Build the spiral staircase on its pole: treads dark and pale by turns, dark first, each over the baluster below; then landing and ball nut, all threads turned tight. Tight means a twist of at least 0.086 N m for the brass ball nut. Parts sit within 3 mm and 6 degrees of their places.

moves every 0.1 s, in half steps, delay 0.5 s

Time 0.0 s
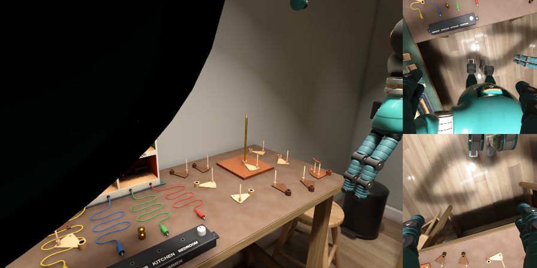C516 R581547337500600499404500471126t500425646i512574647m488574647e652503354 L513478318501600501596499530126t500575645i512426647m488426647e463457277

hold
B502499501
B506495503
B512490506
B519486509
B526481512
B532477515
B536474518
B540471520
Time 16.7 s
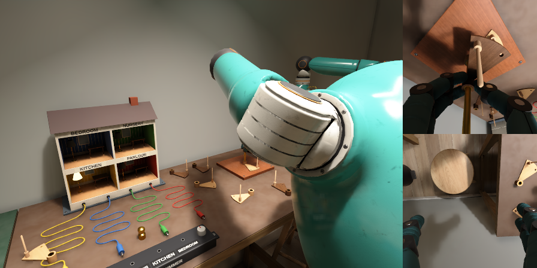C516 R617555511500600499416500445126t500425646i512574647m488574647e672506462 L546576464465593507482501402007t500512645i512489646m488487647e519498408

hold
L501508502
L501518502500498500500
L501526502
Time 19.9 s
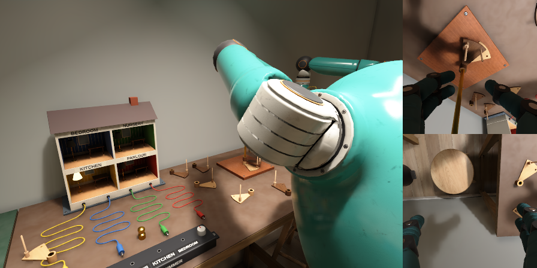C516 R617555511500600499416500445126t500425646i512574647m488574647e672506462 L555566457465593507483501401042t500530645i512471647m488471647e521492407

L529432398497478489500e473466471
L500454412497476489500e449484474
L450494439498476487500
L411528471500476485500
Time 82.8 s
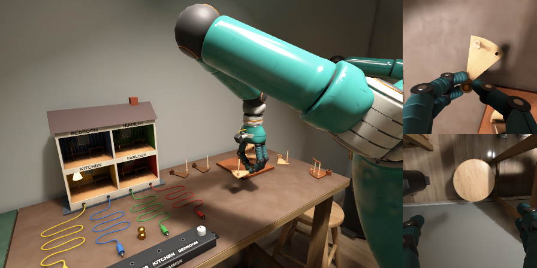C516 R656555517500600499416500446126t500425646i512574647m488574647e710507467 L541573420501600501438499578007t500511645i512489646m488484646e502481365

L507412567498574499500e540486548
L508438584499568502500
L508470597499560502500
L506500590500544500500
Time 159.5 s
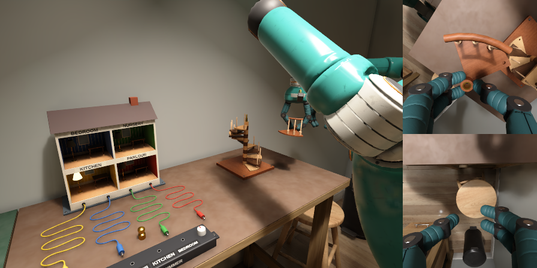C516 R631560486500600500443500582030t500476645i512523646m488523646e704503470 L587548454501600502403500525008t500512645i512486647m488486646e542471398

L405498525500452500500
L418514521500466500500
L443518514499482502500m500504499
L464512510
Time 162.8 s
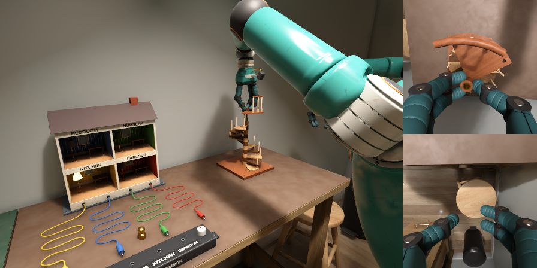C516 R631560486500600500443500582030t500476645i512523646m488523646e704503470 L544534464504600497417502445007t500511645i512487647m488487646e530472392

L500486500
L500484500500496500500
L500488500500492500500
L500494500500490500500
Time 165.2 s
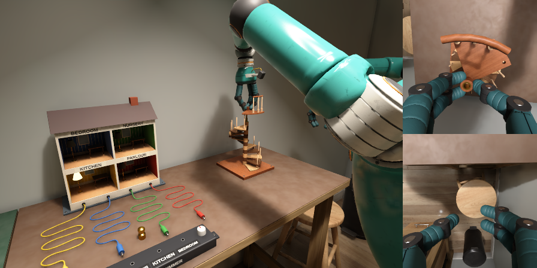C516 R631560486500600500443500582030t500476645i512523646m488523646e704503470 L545533464507600499419505442007t500511645i512487647m488487646e530471391

L500504500500502500500
L500502500500504500500
hold
hold
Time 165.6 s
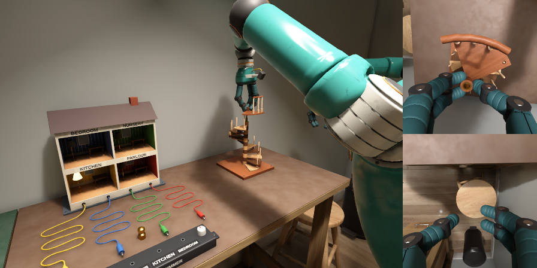C516 R631560486500600500443500582030t500476645i512523646m488523646e704503470 L545534464507600499421505439007t500511645i512487647m488487646e530471391

L500506500500496500500
L502512501500494500500
L502514501500492500500
L502514501500492500500t500491497m500507497
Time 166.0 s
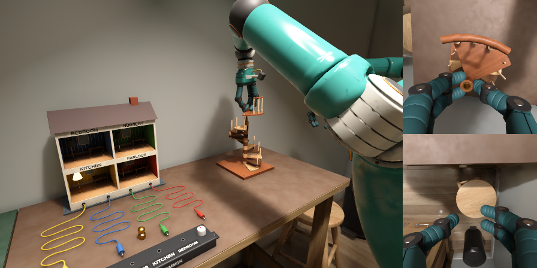C516 R631560486500600500443500582030t500476645i512523646m488523646e704503470 L545534464507600500421505439007t500511645i512487647m488487646e530471391

L500514500500492500500
L500516500500492500500
L500524500t500490496m500506498
L500530500
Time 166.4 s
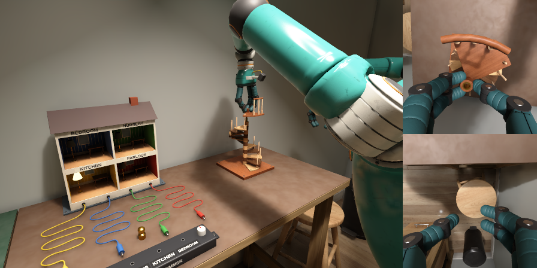C516 R631560486500600500443500582030t500476645i512523646m488523646e704503470 L545536464507600500422505437007t500511645i512487647m488487646e529471391

L500526500
L502516501t500488495i500511496m500507498
Lt500487494i500513495m500508497
L502502499t500485493i500514494m500509496
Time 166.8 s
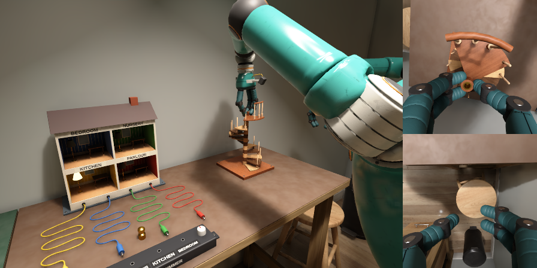C516 R630560486500600500443500582030t500476645i512523646m488523646e704503470 L545539464506600500426505432007t500512646i512487646m488488646e529472391

hold
hold
hold
L502500501t500493497i500507497m500505498
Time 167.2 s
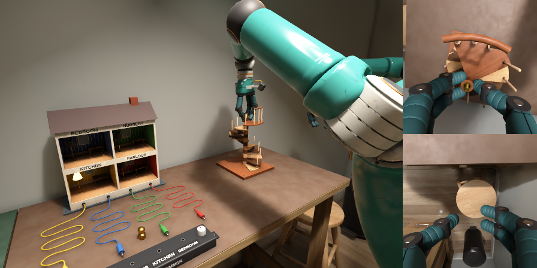C516 R630560486500600500443500582030t500476645i512523646m488523646e704503470 L545544464506600500427505432007t500512646i512487646m488487646e528473392

L500498500t500501500i500500501m500501500
Lt500501500i500499500m500498500
Lt500502500i500497500m500497500
Lt500503500i500496499m500496500
Lt500509499i500492499m500491500
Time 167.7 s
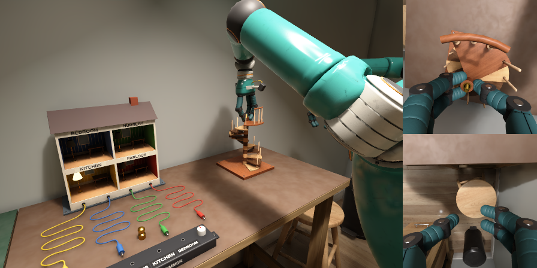C516 R630560486500600500443500582030t500476645i512523646m488523646e704503470 L545544464506600500427505432006t500511645i512488646m488488645e528473392

Lt500510500i500492500m500488501
Lm500493501
Lm500498500
L500490500t500501500m500501500
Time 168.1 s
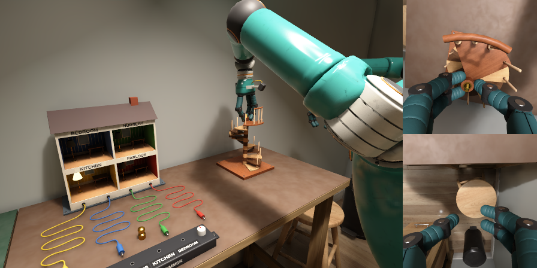C516 R631560486500600500443500582030t500476645i512523646m488523646e704503470 L545544464507600500427505432011t500514646i512486647m488486646e528473392

L500466500
L495440494
L486418479500502500500
L472422456500506500500
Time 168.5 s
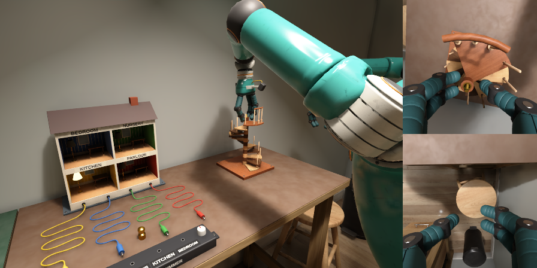C516 R631560486500600500443500582030t500476645i512523646m488523646e704503470 L545544464507600500427505432029t500523645i512478646m488476646e528473392

L449452426499512502500e447478427
L435486405499518502500e418498410
L428506399501522502500e413514402
L430520399501524504500e418532406
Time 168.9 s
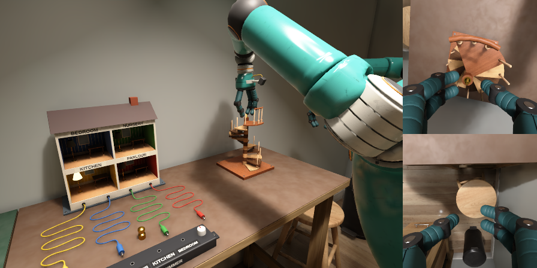C516 R631560486500600500443500582030t500476645i512523646m488523646e704503470 L544537464506600500427505432030t500524646i512477646m488477646e529471390

L435538405499526504500e427540409
L439554412501526504500
L443570418501526502500
L448580424499524502500
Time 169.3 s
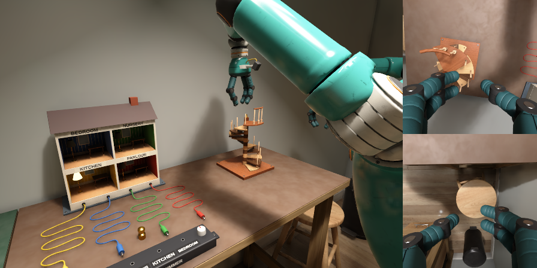C516 R631560486500600500443500582030t500476645i512523646m488523646e704502470 L534526449505600500421504439030t500524645i512477646m488477646e518467375

L449584426499522502500
L453582429501518502500
L458572437501512502500
L468554453499508502500
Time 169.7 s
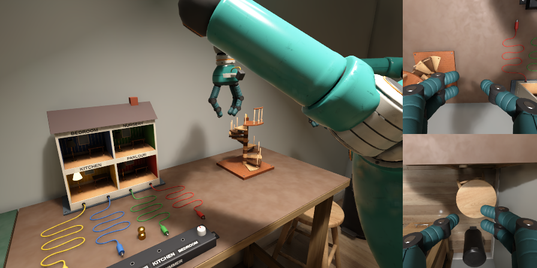C516 R631560486500600500443500582030t500476645i512523646m488523646e704502470 L520533428502600501411502455030t500524645i512477646m488477646e502474355

L484528476
hold
hold
hold
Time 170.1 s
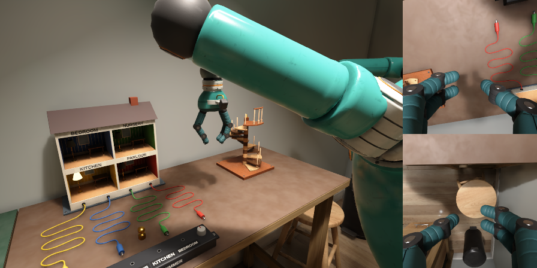C516 R631560486500600500443500582030t500476645i512523646m488523646e704503470 L508551412500600502405501470030t500524645i512477646m488477646e495484338

hold
hold
B500499508
B500495524
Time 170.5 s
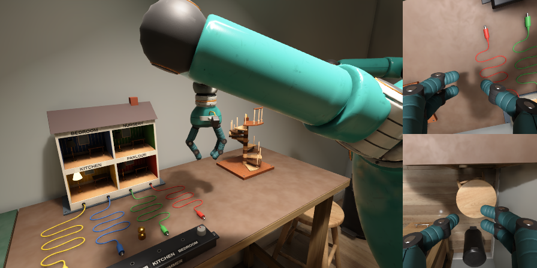C516 R631560486500600500443500582030t500476645i512523646m488523646e704503470 L504559406500600501404500473030t500524645i512477646m488477646e493488332

B499491542
B499489554
B499488559
L498500499 B499488556
B499491545
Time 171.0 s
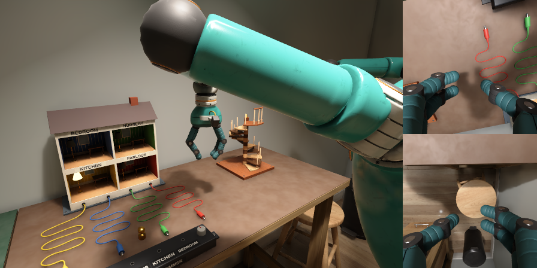C516 R630560486500600500442500581030t500476645i512523646m488523646e703503471 L504559405499600501404500473030t500524645i512477646m488477646e493488331

B499495527
hold
hold
hold
